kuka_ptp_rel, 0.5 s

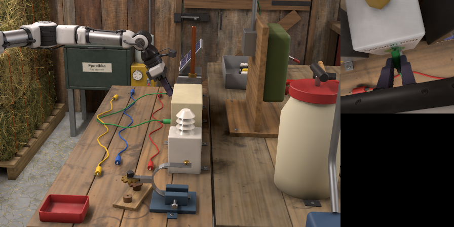R joints -64 88 92 72 -86 -59 -7, 895 287 58, 48 -2 -88, -4 -100 0, 14. Torso joints 681. Camera 917 -1413 605, -1 94 -35, 100 2 1

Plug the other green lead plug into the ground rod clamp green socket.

PTP_REL {A1 0.39, A2 -0.14, A3 -0.21, A4 -0.59, A5 0.06, A6 -0.13, A7 0.24}
GRIP(0.4)
